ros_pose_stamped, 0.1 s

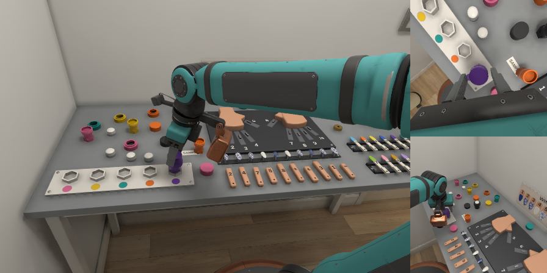R 306 335 73, 5 22 -97, 98 -19 0, 54. Camera -226 234 527, 81 3 -59, 8 -100 5
pose: {position: {x: 0.3065, y: 0.3348, z: 0.0725}, orientation: {x: -0.768, y: -0.631, z: -0.088, w: 0.072}}
gripper: {position: 0.0537}

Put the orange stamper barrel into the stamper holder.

pose: {position: {x: 0.3216, y: 0.3266, z: 0.1019}, orientation: {x: -0.729, y: -0.678, z: -0.072, w: 0.066}}
